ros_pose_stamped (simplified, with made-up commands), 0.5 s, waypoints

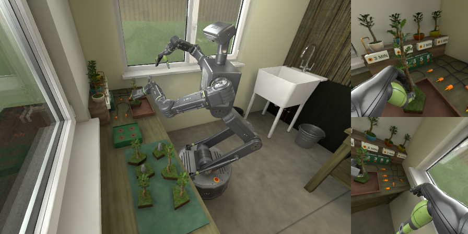R 385 -357 293, 0 1 -100, 90 -43 0, 96, tips 15 -12 123, 21 106 124, 4 106 125, -13 107 122, -28 104 102. L 593 -174 87, 28 -46 -84, -95 -26 -17, 6, tips 15 -35 124, 23 -57 125, 5 -55 125, -10 -43 56, -22 -42 51. Base. Camera 316 956 707, -3 -82 -58, -100 2 3
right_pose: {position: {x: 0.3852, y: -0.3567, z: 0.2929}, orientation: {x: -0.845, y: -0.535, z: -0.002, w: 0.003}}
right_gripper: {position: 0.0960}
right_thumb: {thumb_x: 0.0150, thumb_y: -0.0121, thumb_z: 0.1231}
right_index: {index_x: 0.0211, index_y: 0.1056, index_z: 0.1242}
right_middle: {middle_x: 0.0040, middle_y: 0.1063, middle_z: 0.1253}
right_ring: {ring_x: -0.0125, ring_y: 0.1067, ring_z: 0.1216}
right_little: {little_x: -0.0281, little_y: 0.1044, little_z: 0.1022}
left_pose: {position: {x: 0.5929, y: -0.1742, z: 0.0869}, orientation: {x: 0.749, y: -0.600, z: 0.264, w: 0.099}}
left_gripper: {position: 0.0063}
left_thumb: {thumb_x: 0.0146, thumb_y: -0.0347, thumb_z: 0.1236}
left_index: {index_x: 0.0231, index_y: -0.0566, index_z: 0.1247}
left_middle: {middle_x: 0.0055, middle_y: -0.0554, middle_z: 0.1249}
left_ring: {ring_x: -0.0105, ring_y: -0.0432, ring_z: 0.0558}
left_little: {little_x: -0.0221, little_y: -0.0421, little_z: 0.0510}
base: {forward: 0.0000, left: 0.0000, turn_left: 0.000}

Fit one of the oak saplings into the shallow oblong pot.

right_pose: {position: {x: 0.3851, y: -0.3567, z: 0.2928}, orientation: {x: -0.845, y: -0.535, z: -0.002, w: 0.003}}
left_pose: {position: {x: 0.5975, y: -0.1717, z: 0.0739}, orientation: {x: 0.749, y: -0.600, z: 0.263, w: 0.099}}
left_gripper: {position: 0.0000}
left_thumb: {thumb_x: 0.0155, thumb_y: -0.0461, thumb_z: 0.1197}
left_index: {index_x: 0.0224, index_y: -0.0503, index_z: 0.1229}
left_middle: {middle_x: 0.0053, middle_y: -0.0487, middle_z: 0.1214}
left_ring: {ring_x: -0.0102, ring_y: -0.0427, ring_z: 0.0558}
left_little: {little_x: -0.0214, little_y: -0.0413, little_z: 0.0509}
base: {forward: -0.0001, left: 0.0001, turn_left: 0.000}
